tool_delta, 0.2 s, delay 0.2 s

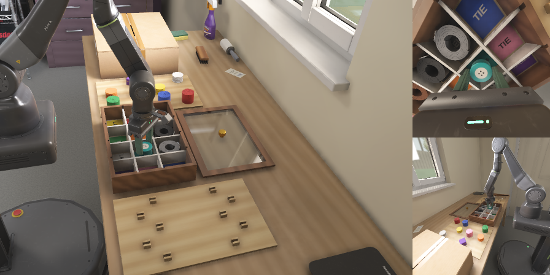R -144 787 936, 0 100 0, -39 0 -92, 51. Base. Camera 853, 5 62 78, 100 -8 0

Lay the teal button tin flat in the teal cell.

R500501523500500500495 B500500500
